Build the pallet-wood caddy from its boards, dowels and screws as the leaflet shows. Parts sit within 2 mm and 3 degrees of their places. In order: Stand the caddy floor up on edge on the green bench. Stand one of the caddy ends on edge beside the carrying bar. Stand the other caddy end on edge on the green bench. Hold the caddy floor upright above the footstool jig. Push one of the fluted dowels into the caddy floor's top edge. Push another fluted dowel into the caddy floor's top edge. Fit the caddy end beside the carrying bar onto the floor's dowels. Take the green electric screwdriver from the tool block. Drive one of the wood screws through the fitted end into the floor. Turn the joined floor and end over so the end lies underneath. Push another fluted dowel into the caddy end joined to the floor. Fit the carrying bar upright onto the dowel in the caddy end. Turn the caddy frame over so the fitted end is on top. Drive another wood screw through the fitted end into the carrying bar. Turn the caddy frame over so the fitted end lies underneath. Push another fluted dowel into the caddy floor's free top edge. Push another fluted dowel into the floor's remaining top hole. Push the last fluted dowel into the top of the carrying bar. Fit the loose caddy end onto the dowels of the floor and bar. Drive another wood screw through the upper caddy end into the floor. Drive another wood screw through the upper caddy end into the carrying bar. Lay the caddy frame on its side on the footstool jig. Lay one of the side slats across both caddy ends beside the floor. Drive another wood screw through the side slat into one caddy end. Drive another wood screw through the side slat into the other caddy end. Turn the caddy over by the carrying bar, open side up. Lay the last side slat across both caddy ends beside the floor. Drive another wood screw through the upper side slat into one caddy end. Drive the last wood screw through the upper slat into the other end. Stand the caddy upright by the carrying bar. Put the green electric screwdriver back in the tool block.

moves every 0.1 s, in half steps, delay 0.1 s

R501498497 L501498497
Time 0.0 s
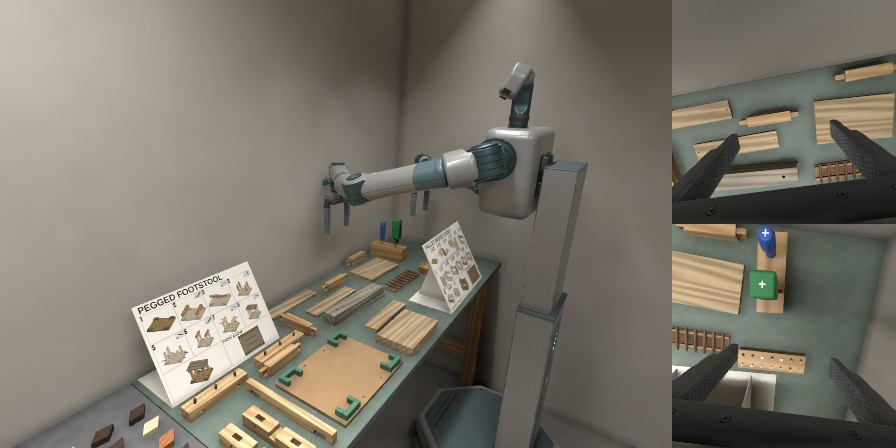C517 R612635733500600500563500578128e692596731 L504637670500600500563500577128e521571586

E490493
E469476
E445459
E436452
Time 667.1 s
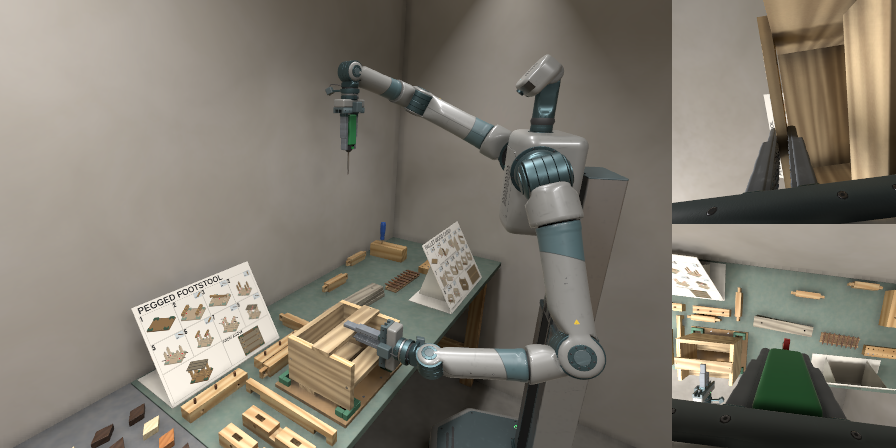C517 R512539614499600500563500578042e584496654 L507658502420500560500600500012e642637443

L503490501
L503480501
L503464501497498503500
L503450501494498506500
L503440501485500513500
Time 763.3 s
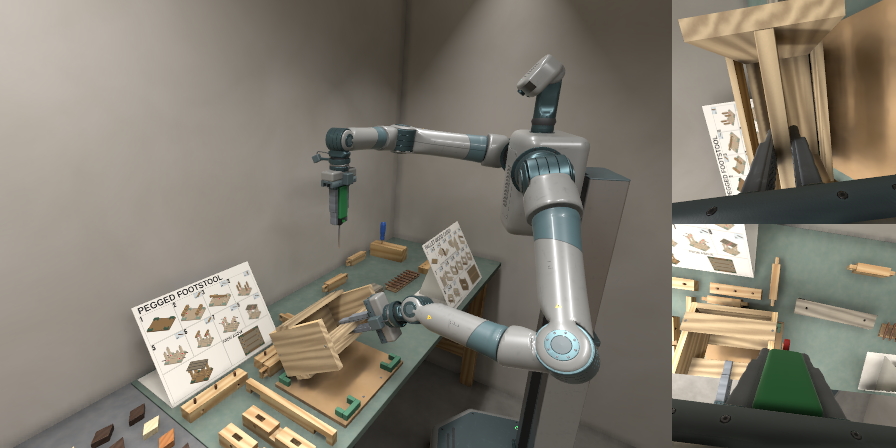C517 R503593556501600501561499579042e562529616 L506658504431552550542585469018e611611410

L502436499486502483500
L501430502486500482500
L503426503482502478500
L503436503480500477500
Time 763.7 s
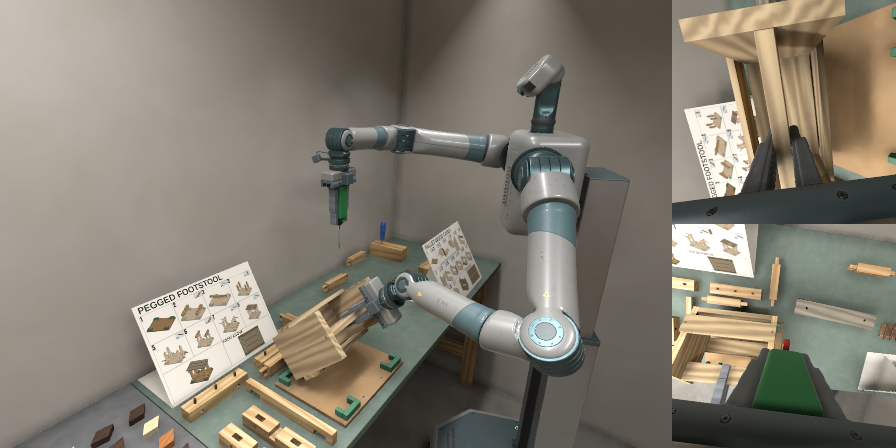C517 R503593555501600501561498579042e562529616 L507650503442570543556572459018e596600406

L501448504479500475500
L497460505481500475500
L498468507481500473500
L496474508479500473500
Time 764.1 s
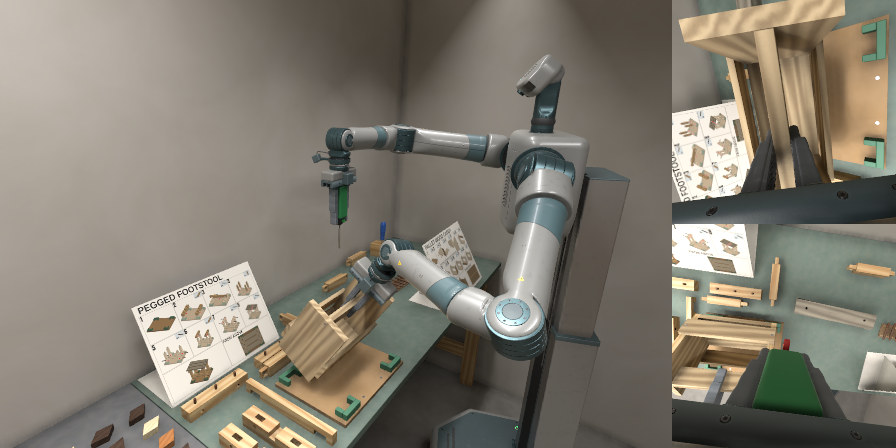C517 R503592556500600501561499579042e562529616 L508644502460586530569550448018e580596412

L496480508479500473500
L497486509479500473500
L497494509478500471500
L497502509478500471500
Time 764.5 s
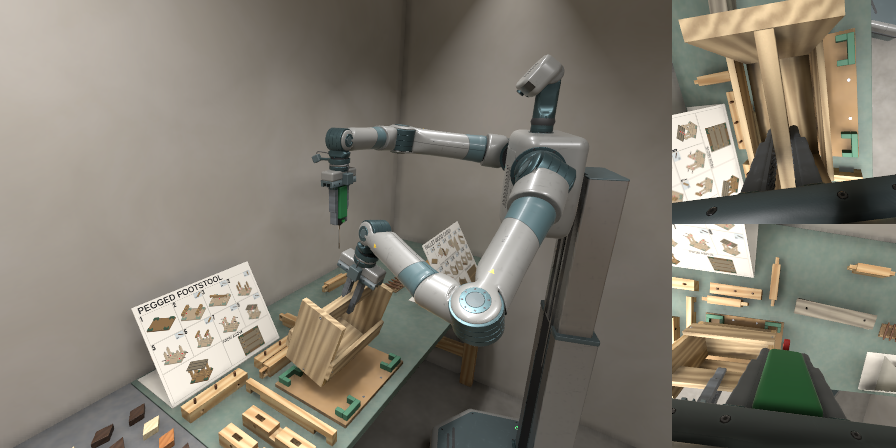C517 R503593556501600501561499579042e562529616 L507643502476596518576530443018e569596421

L497514509478502471500
L498522507481502475500e453500562
L500530506486500482500e465494543
L501532504491500490500e480496523
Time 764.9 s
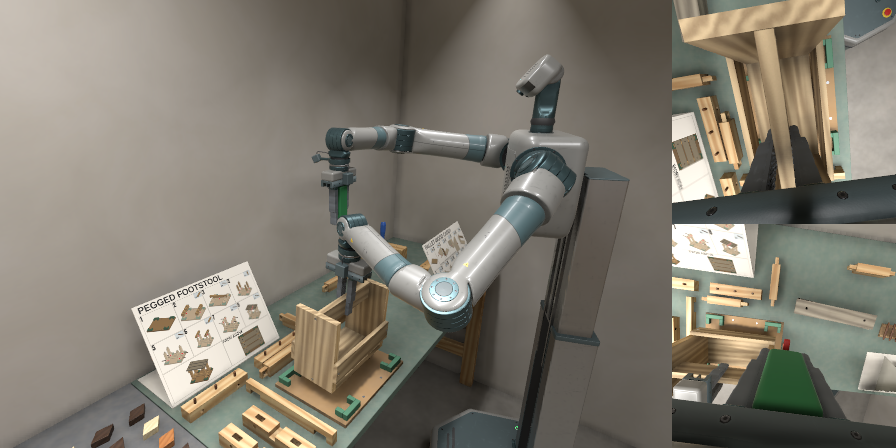C517 R503593556501600501561499579042e562529616 L506648503498600502579503439018e557597435

L503534501e494502513
L504530501497500499500e501510508
L504524501e502510508
L503516503e501508508
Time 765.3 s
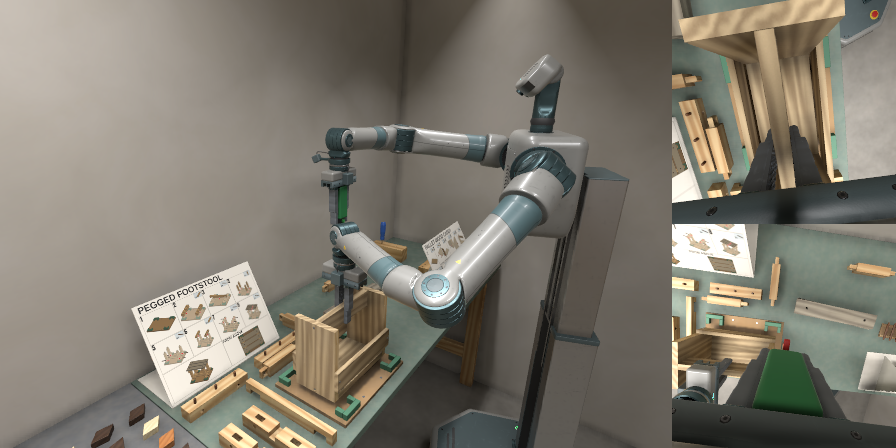C517 R503593555500600501561499579042e562529616 L506655503501600499580499439018e557598437

L503508503e500506506
L505502503e499504504
L504496501e499502504
L504496501e497500505
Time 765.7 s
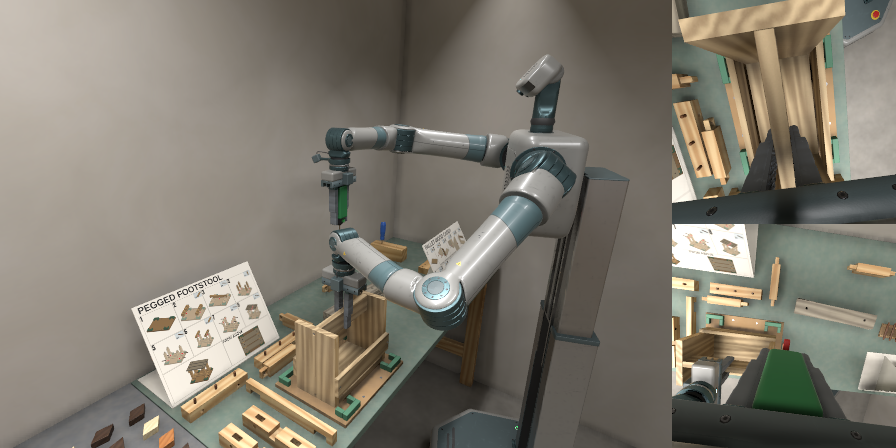C517 R503593556501600501561499579042e562529617 L506658504500600500580499440018e558599437

Le496500506
hold
hold
hold
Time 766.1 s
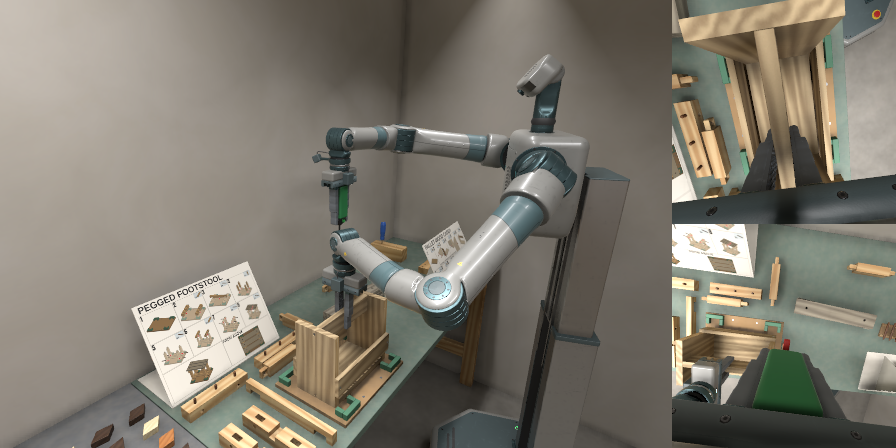C517 R503593556500600501561499579042e562529616 L506658504500600500580500440018e558599437

L503486501500500500500
hold
hold
hold
hold
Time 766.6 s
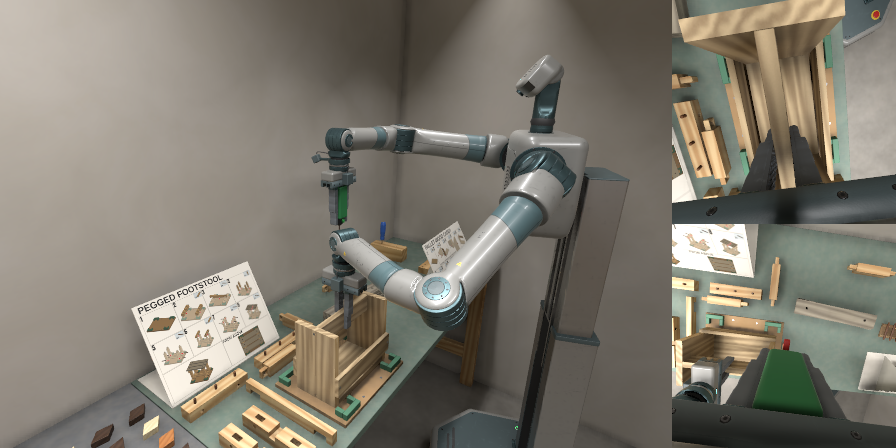C517 R503593556501600501561499579042e562529616 L506658504501600500580499440018e557598437

hold
L504490501
hold
L503486501
hold
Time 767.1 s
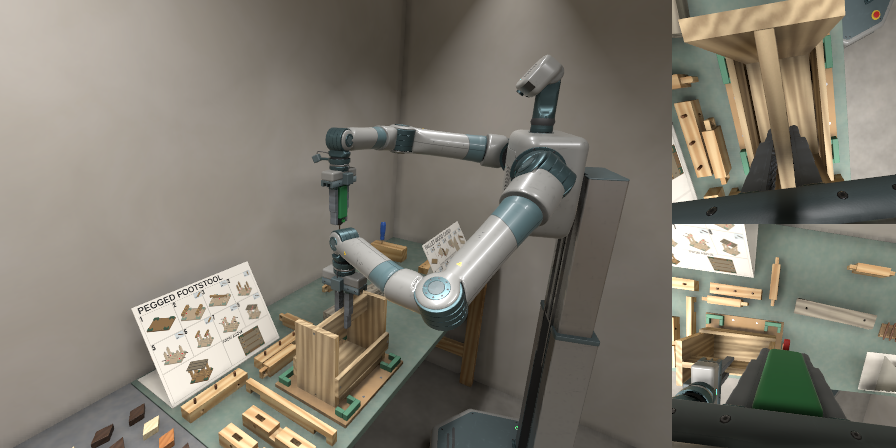C517 R503592556500600501561499579042e562529617 L506658504500600500580500440018e558598436

hold
hold
hold
R511498515500504500500 L504490501500500500527
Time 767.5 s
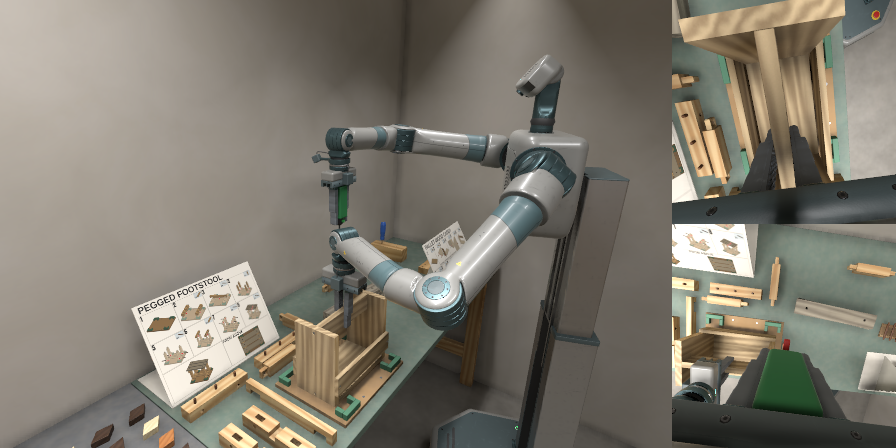C517 R503593556501600501561499579042e562529616 L506657504500600500580500440018e557598436

R519502532500508500500 L504500501
R532510561500514500500
R540518584500518500500
R548522602500522500500 L503496503
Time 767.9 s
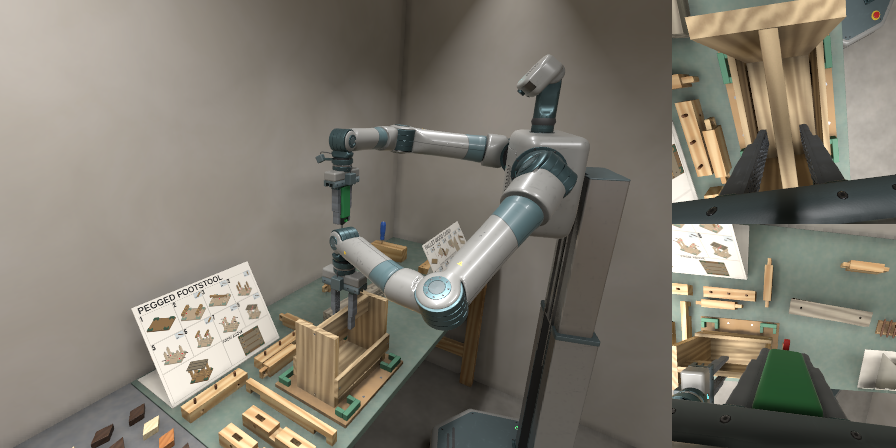C517 R507594564500600502567499574042e564530627 L506657503500600500580500440045e557598436

R552524609499524498500e534514611 L505486503498500501500
R554524609499526498500e539512609 L504460501
R554524609499526498500e542512604 L504434499e478466497
R554524609500526500500 L502410499e465438490
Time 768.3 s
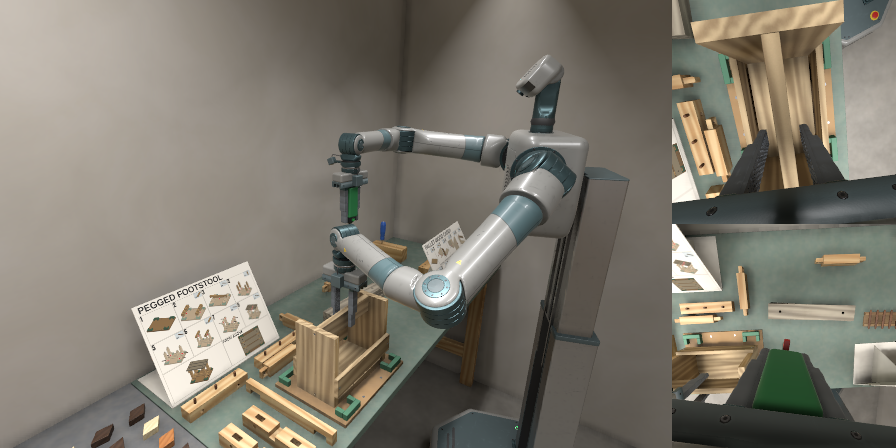C517 R515600583500600501577499564042e571533647 L506652504500600499580500440045e556596436

R552524609500526500500 L502402499e460422486
R552524609500526500500 L504402501e463424489
R553524611500526500500 L504408501e465424490
R555524611500526500500 L504426501e473436494
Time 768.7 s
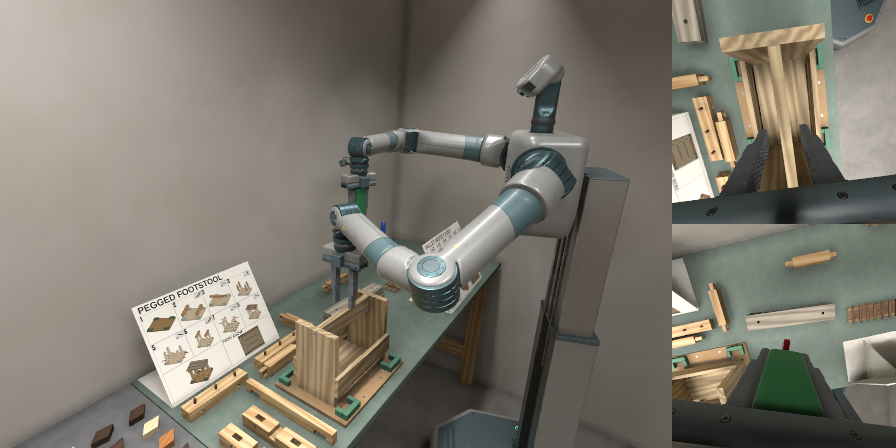C517 R523604602500600501586500551042e581535665 L506636504500600499580500440045e550583433

R555524611500526500500 L504446501e480450496
R554524609499526498500 L504470501
R552524609501524497500
R552524609502524499500
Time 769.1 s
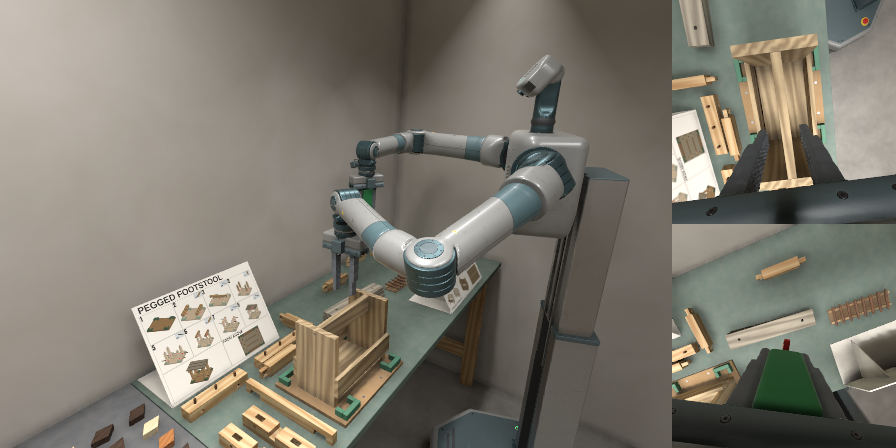C517 R532609621500600500593499537042e593538680 L506629504500600499580499440045e548576431

R552524609502526499500
R552524609500526500500e579516563
R552524609500526500500e580510558 L503496501
R552524609500526500500e582510553
